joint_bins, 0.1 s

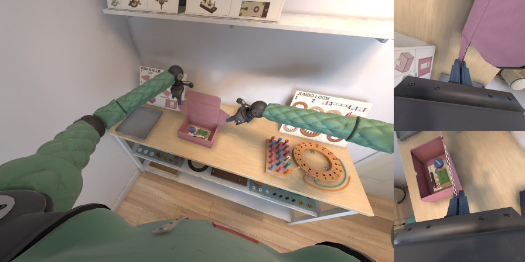R joints 70 49 -94 106 79 -34 -12, 771 -107 166, 27 61 -74, 92 -40 1, 2. L joints 54 36 -54 90 60 -99 -53, 857 228 200, 1 -1 -100, -100 7 -1, 2. Torso joints 846. Head 8 50. Camera 143 10 799, 62 9 -78, 14 -99 0

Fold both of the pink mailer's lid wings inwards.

116 127 140 135 95 117 165 0 125 128 131 131 126 127 148 0 129 128 128
